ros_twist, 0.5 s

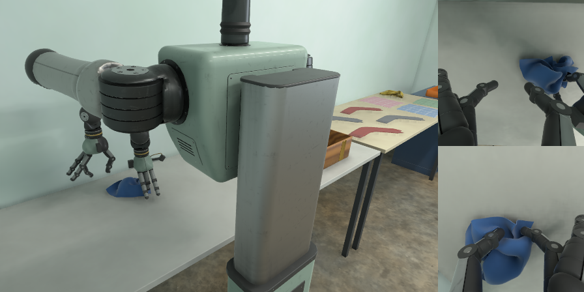R 580 16 18, -1 1 -100, -99 14 1, 27, tips 0 -20 144, 23 102 129, 0 24 146, -23 100 131. L 630 176 119, -1 3 -100, -4 -100 -3, 46, tips 0 33 145, 23 -102 129, 0 -30 146, -23 -99 133. Base. Camera -447 450 684, 71 -58 -41, -63 -78 2

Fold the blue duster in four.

right_twist: {linear: {x: 0.015, y: -0.002, z: -0.001}, angular: {x: -0.01, y: 0.02, z: 0.00}}
right_gripper: {position: 0.013}
right_thumb: {thumb_x: 0.000, thumb_y: 0.015, thumb_z: 0.001}
right_index: {index_x: 0.000, index_y: 0.000, index_z: 0.000}
right_middle: {middle_x: 0.000, middle_y: -0.009, middle_z: 0.000}
right_ring: {ring_x: 0.000, ring_y: 0.000, ring_z: 0.000}
left_twist: {linear: {x: 0.000, y: 0.000, z: 0.000}, angular: {x: 0.00, y: 0.00, z: 0.00}}
left_gripper: {position: 0.046}
left_thumb: {thumb_x: 0.000, thumb_y: 0.000, thumb_z: 0.000}
left_index: {index_x: 0.000, index_y: 0.000, index_z: 0.000}
left_middle: {middle_x: 0.000, middle_y: 0.000, middle_z: 0.000}
left_ring: {ring_x: 0.000, ring_y: 0.000, ring_z: 0.000}
cmd_vel: {linear: {x: 0.000, y: 0.000}, angular: {z: 0.000}}
